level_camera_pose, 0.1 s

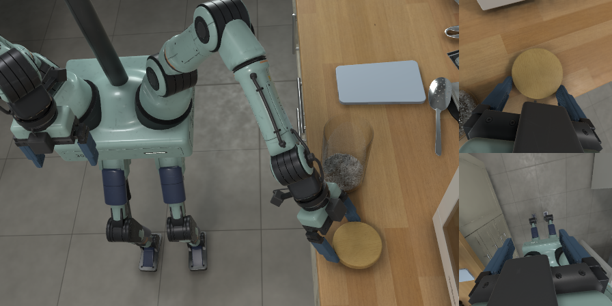R -380 764 530, 0 100 0, -100 0 2, 94. L 138 1001 455, 45 85 -28, -53 0 -85, 92. Camera 1021, -8 82 56, 100 10 0
R405691383500600500400500502094 L535750364545585472447500415092

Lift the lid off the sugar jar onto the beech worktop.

L535750364545585472447500415094
